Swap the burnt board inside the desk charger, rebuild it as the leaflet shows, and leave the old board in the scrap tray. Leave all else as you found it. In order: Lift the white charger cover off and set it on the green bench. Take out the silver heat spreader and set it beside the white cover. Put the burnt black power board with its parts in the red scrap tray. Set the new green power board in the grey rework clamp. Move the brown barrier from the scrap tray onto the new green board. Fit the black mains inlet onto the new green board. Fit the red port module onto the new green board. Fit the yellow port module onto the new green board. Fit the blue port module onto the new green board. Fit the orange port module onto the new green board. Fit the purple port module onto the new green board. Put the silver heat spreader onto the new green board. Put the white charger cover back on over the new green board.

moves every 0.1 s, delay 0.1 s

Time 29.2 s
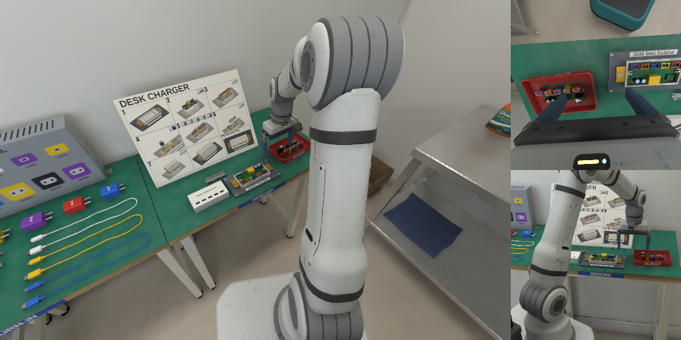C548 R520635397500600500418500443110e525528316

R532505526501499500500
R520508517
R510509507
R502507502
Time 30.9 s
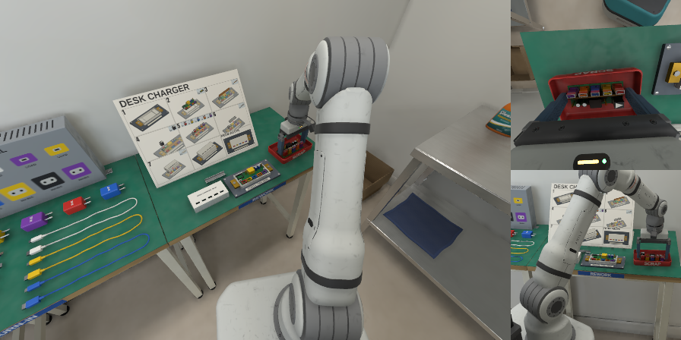C548 R534646408500600501419500442110e531536328

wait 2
R500500500500500500460
R500500500500500500460
R500500500500500500460
hold
R500499499500500500490
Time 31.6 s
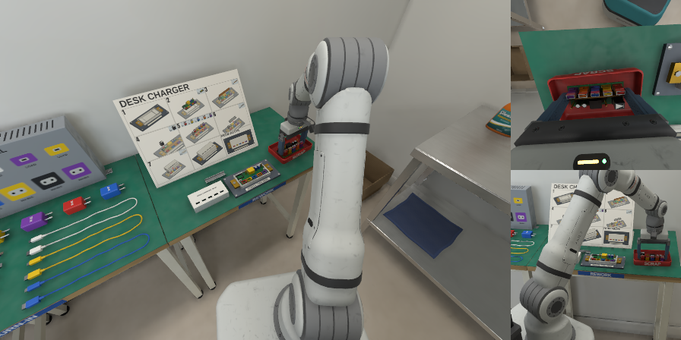C548 R534646408500600501419500442104e531536329

R500499499500500500490
R500495500500500500490
R500488500
R498479498
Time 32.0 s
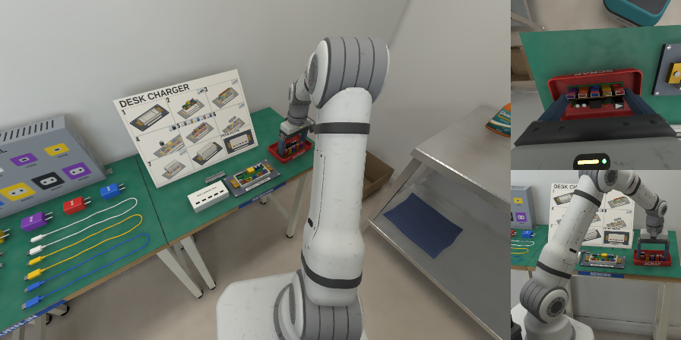C548 R534645408500600501419500442103e531536328

R495473494
R486475485
R473484474500501500500
R464492465
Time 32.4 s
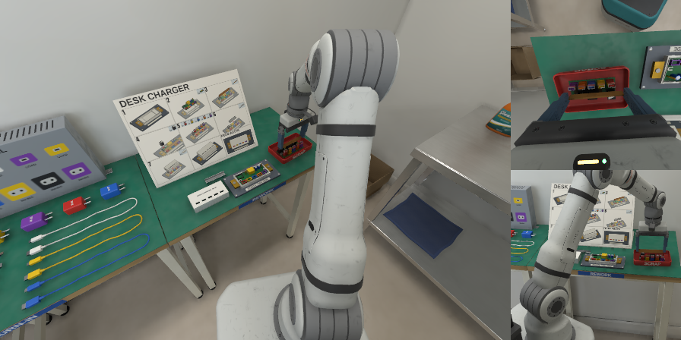C548 R531636405500600501419500442103e529532322

R461497463499502500500
R462498463
R462499463500502500500
R461499462500502501500
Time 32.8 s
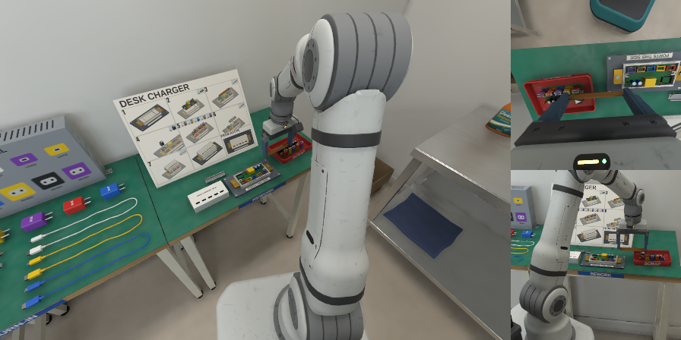C548 R515633391500600500417500444103e524525311

R461499462
R465502467499501501500
R472509473
R482514483500501500500
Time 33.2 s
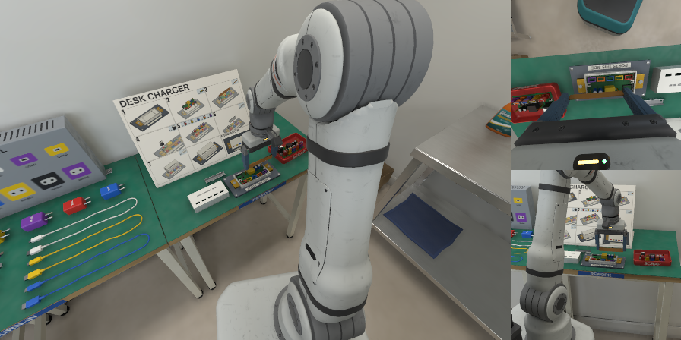C548 R499633375500600501416500446103e519521300

R492516493
R498512499
R500507500
R500503500
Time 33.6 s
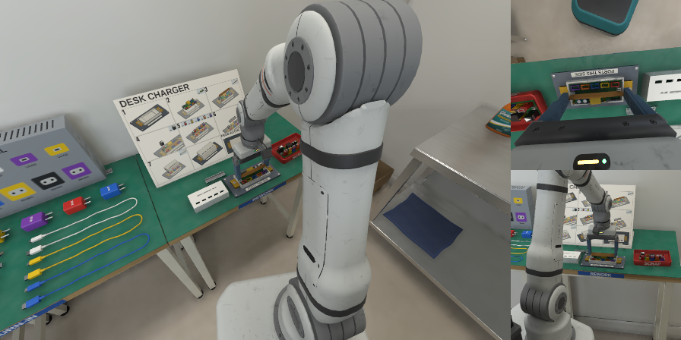C548 R495639371500600501416500447103e517522301

hold
hold
hold
R501502500
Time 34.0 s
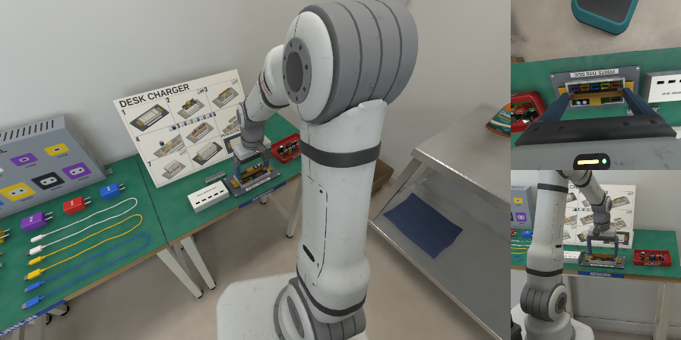C548 R495640371500600501416500447103e517522301

R501504501
R500505501
R500505500
R500505500
